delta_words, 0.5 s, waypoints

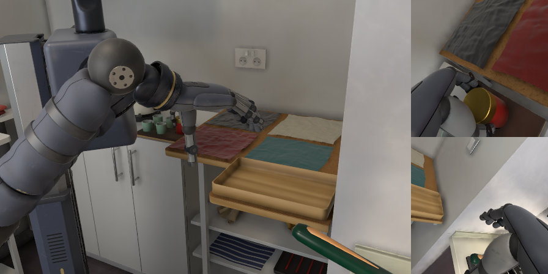R 18 248 597, 30 94 17, 82 -34 45, 96, tips 15 -12 123, 21 106 124, 4 106 125, -13 107 122, -28 104 102. L -113 536 1505, 1 100 0, -86 1 -52, 48, tips 15 -13 124, 24 -77 126, 6 -76 125, -10 -43 56, -22 -42 51. Base. Camera 1421, -1 37 93, 100 3 0

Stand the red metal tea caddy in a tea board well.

R away 1 L right 0 tipaway 0 open 7t500504500i500495500m500496500r500501500l501501500 B500500500
